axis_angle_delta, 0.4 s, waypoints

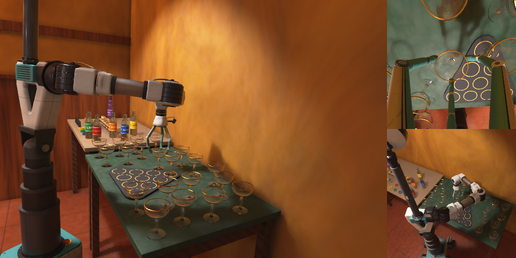R 529 -268 107, 0 0 -100, -88 -47 0, 79, tips 0 -46 199, 40 24 199, -40 23 199. Base. Camera -574 -1139 534, 84 50 -20, 52 -85 7

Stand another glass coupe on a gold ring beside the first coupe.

position: -0.2 -0.2 1.7; gripper: 6.4; thumb: 0.0 1.1 -0.1; index: -1.5 -1.0 -0.2; middle: 1.4 -0.8 -0.2
base: 0.0 0.0 0.0
